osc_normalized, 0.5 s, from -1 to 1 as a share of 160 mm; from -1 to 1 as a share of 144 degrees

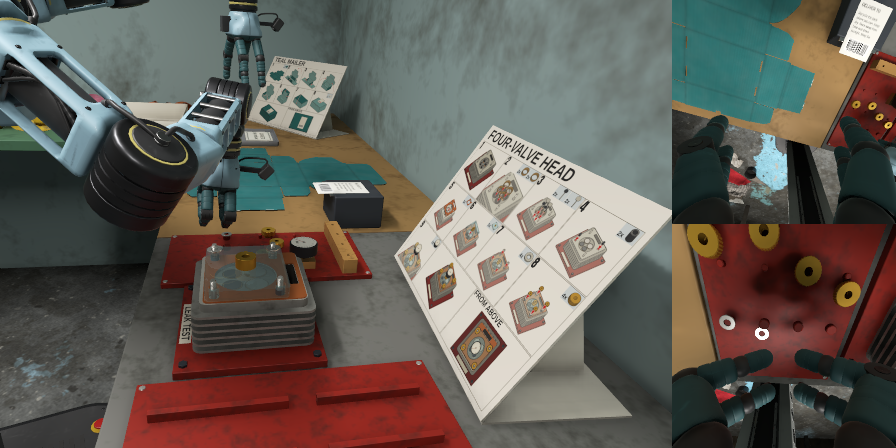R 360 -159 867, -14 2 -99, -19 -98 1, 18, tips 19 -17 109, 19 17 109, -19 17 109, -19 -16 109. L 518 135 1090, 0 0 -100, 0 -100 0, 112, tips 19 66 131, 19 -66 131, -19 -66 131, -19 66 131. Base. Camera 155 -934 1213, 47 80 -38, 87 -48 7

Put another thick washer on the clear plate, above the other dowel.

[-0.017, 0.108, -0.162, 0.002, 0.000, 0.012, 0.67, 0.000, 0.000, 0.000, 0.000, 0.000, 0.000, 0.000, 0.000, 0.000, 0.000, 0.000, 0.000, 0.000, 0.003, 0.000, 0.000, 0.000, 0.000, -1.00, 0.000, 0.000, 0.000, 0.000, 0.000, 0.000, 0.000, 0.000, 0.000, 0.000, 0.000, 0.000, 0.000, 0.000, 0.000]
